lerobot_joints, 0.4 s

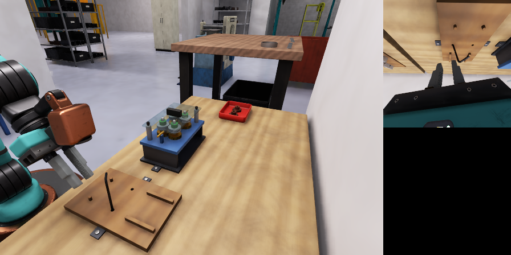R joints 10 -13 122 5 33 -22, 631 -91 115, 61 -6 -79, -9 98 -15, 22. Camera 952 -309 412, -29 82 -49, 94 33 0
{"j1.pos": 10.1, "j2.pos": -13.4, "j3.pos": 122.5, "j4.pos": 4.9, "j5.pos": 33.1, "j6.pos": -21.7, "grip.pos": 20}

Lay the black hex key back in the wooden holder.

{"j1.pos": 17.5, "j2.pos": -14.3, "j3.pos": 127.9, "j4.pos": 50.2, "j5.pos": 29.7, "j6.pos": -80.7, "grip.pos": 20}
